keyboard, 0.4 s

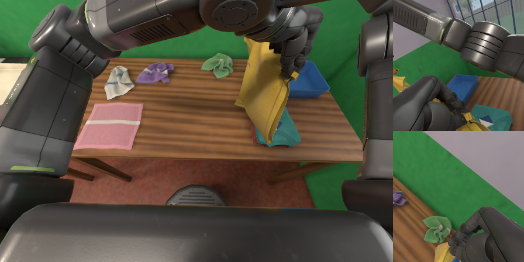R 200 98 546, -13 99 1, -19 -3 98, 0, tips 15 39 125, 24 47 125, 6 49 126, -10 43 56, -22 42 51. L 194 182 251, 40 92 -1, -66 28 -70, 0, tips 14 -38 125, 24 -49 125, 7 -50 126, -10 -43 56, -22 -42 51. Base. Camera 567, 0 87 50, 100 0 0

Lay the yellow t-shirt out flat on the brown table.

R> a43 f36 w2 j1 L> a43 f36 w1 j4
